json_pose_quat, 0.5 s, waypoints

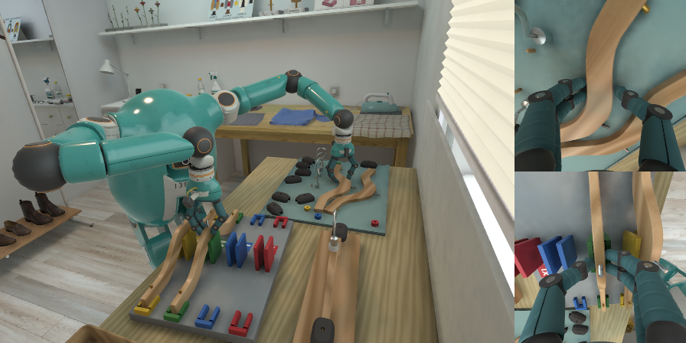R 414 -138 116, -3 -2 -100, -89 -46 4, 12, tips 0 -15 145, 12 14 147, -12 14 147. L 428 500 27, 0 1 -100, 59 81 1, 40, tips 0 30 146, 12 -28 147, -12 -28 147. Base. Camera 1004 -513 563, -66 63 -40, 71 70 -7
{"right": {"position": [0.414, -0.138, 0.116], "rotation": [0.018, 0.854, -0.520, -0.007], "gripper": 0.012, "thumb": [0.000, -0.015, 0.145], "index": [0.012, 0.014, 0.147], "middle": [-0.012, 0.014, 0.147]}, "left": {"position": [0.428, 0.500, 0.027], "rotation": [0.001, 0.308, 0.951, 0.004], "gripper": 0.040, "thumb": [0.000, 0.030, 0.146], "index": [0.012, -0.028, 0.147], "middle": [-0.012, -0.028, 0.147]}, "base": [0.000, 0.000, 0.000]}

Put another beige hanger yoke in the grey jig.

{"right": {"position": [0.414, -0.139, 0.116], "gripper": 0.027, "thumb": [0.000, -0.023, 0.145], "index": [0.012, 0.022, 0.147], "middle": [-0.012, 0.021, 0.147]}, "left": {"gripper": 0.018, "thumb": [0.000, 0.005, 0.136], "index": [0.012, -0.009, 0.141], "middle": [-0.012, -0.008, 0.141]}}
